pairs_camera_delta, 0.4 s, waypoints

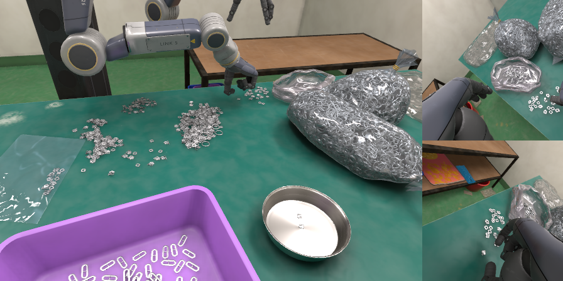R 80 -146 863, -4 79 62, 81 -34 48, 15, tips 17 30 106, 16 76 108, 6 43 74, -10 40 66, -21 39 59. L 117 -377 863, -4 79 61, -99 -10 7, 96, tips 15 12 123, 21 -106 124, 4 -106 125, -13 -107 122, -28 -104 102. Camera 438, 4 -79 -61

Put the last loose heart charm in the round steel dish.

R: position x=+10 y=-3 z=+8 rotation rx=+0.1 ry=-11.2 rz=-8.4 grip=-8 thumb thumb_x=+1 thumb_y=+6 thumb_z=-3 index index_x=+2 index_y=-12 index_z=-4 middle middle_x=+0 middle_y=+0 middle_z=-2 ring ring_x=+0 ring_y=+0 ring_z=-2 little little_x=+0 little_y=+0 little_z=-2 | L: position x=+0 y=+0 z=+0 rotation rx=+0.0 ry=+0.0 rz=+0.0
